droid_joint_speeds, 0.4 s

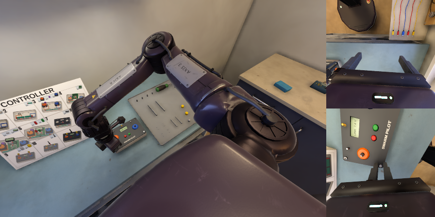R joints 93 20 -115 98 -66 0 70, 435 -60 51, 0 0 -100, -99 -14 0, 15. L joints 150 67 -139 136 -81 19 137, 337 280 232, 0 0 -100, 24 97 0, 110. Torso joints 765. Base. Head -46 52. Camera 108 -52 649, 43 -45 -78, -72 -70 0

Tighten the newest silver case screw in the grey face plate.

[0.23, -0.13, -0.32, 0.05, 0.28, 0.16, -2.05, 0.87, -0.02, 0.00, -0.01, 0.00, 0.01, -0.02, 0.00, 0.00, 0.006, 0.000, 0.000, 0.000, 0.00, 0.00]
